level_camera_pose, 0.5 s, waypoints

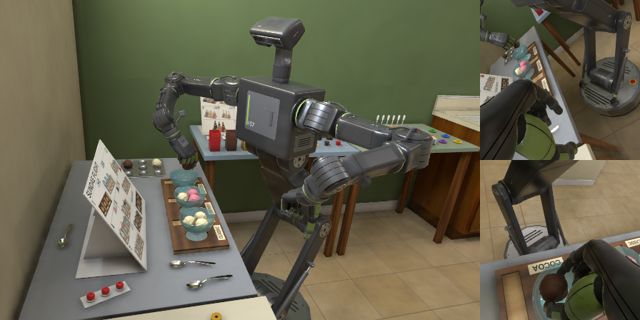R -172 595 1381, -4 95 32, 89 18 -42, 24, tips 15 19 124, 15 72 126, 6 45 63, -10 42 56, -22 42 51. L 194 490 786, 0 100 0, 28 0 -96, 28, tips 15 -17 124, 16 -77 125, 6 -44 74, -10 -40 66, -21 -39 59. Base. Camera 722, 3 38 93, 100 -8 0
R457649595496595532589518458024t500500500i500500500m500500500r500500500l500500500 L548622446500600500528500404028t500500500i500500500m500500500r500500500l500500500 B500500500

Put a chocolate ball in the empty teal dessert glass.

R457657594504596528589509456009t500512498i501488498l501499500
